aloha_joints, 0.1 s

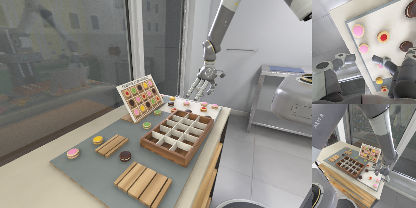R joints 4 37 -19 115 12 37 -127, 517 -164 82, 0 0 -100, 18 98 0, 42, tips 0 -34 158, 30 123 159, 0 32 160, -30 125 156. Torso joints 880. Base. Camera 123 677 414, 64 -65 -41, -72 -69 -1
[0.073, 0.641, -0.323, 2.003, 0.206, 0.647, -2.214, 0.28, 0.000, -0.034, 0.158, 0.030, 0.123, 0.159, 0.000, 0.032, 0.160, -0.030, 0.125, 0.156, 0.880, 0.000, 0.000, 0.000]

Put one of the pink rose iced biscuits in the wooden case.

[0.076, 0.647, -0.319, 2.001, 0.210, 0.640, -2.214, 0.28, 0.000, -0.034, 0.158, 0.030, 0.126, 0.156, 0.000, 0.032, 0.160, -0.030, 0.125, 0.156, 0.880, 0.000, 0.000, 0.000]
